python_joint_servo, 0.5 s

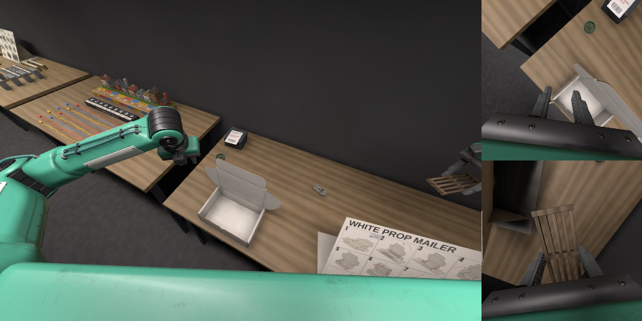R joints 48 94 -52 94 92 -86 -101, 445 -670 335, 0 0 -100, 98 20 0, 57. L joints 65 47 -65 128 61 -104 83, 504 195 337, 30 7 -95, 20 -98 -1, 35. Torso joints 795. Base. Camera 132 -4 782, 65 3 -76, 3 -100 0
right.servo_j([0.839, 1.633, -0.900, 1.634, 1.607, -1.508, -1.760])
right.gripper.move(0.057)
left.servo_j([1.131, 0.818, -1.128, 2.239, 1.072, -1.816, 1.446])
left.gripper.move(0.035)
torso.move(0.795)
base.move(0.000, 0.000, 0.000)

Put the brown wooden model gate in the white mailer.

right.servo_j([0.838, 1.630, -0.900, 1.628, 1.607, -1.507, -1.764])
right.gripper.move(0.054)
left.servo_j([1.132, 0.813, -1.129, 2.235, 1.072, -1.818, 1.446])
base.move(0.020, 0.093, -0.247)
